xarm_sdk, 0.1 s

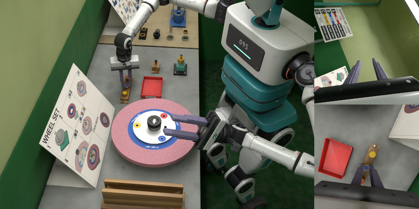R 474 -382 34, 0 0 -100, 95 -32 0, 23. L 549 183 362, 87 -23 43, -45 -4 89, 45. Base. Camera 881 729 1102, -32 -62 -71, -89 46 1
right.set_servo_cartesian([474.2, -382.4, 33.6, -179.9, -0.1, 71.0])
right.set_gripper_position(155)
left.set_servo_cartesian([548.9, 182.7, 361.8, 64.3, -8.0, 79.3])
left.set_gripper_position(299)
base.move(0.0, 0.0, 0.0)

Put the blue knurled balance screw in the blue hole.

right.set_servo_cartesian([472.5, -379.3, 58.6, -179.9, -0.1, 74.5])
right.set_gripper_position(3)
